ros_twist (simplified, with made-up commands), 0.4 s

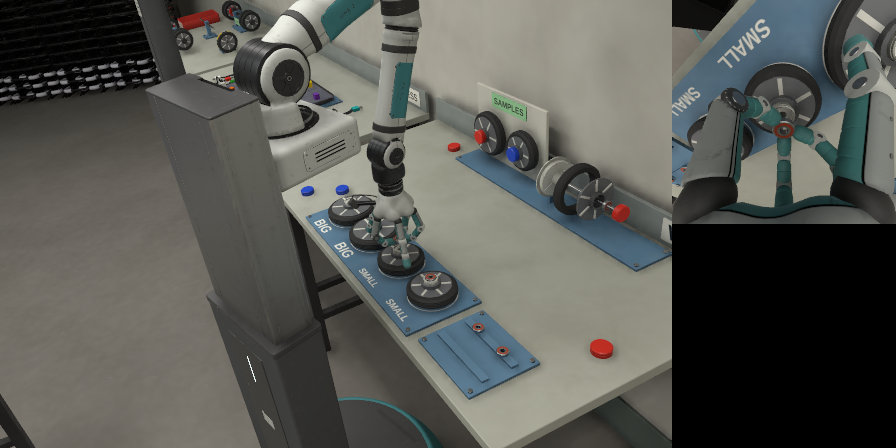R 303 -8 77, 0 0 -100, 97 -23 0, 21, tips 0 -19 132, 94 -31 142, 11 15 133, -11 15 132, -96 -31 142. Base. Camera -506 -1010 957, 46 72 -53, 77 -61 -17

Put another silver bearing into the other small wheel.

twist: {linear: {x: -0.002, y: -0.003, z: 0.000}, angular: {x: 0.00, y: 0.00, z: 0.00}}
gripper: {position: 0.007}
thumb: {thumb_x: 0.000, thumb_y: 0.000, thumb_z: 0.000}
index: {index_x: 0.000, index_y: 0.000, index_z: 0.000}
middle: {middle_x: 0.000, middle_y: 0.000, middle_z: 0.000}
ring: {ring_x: 0.000, ring_y: 0.000, ring_z: 0.000}
little: {little_x: -0.004, little_y: -0.002, little_z: 0.000}
cmd_vel: {linear: {x: 0.000, y: 0.000}, angular: {z: 0.000}}
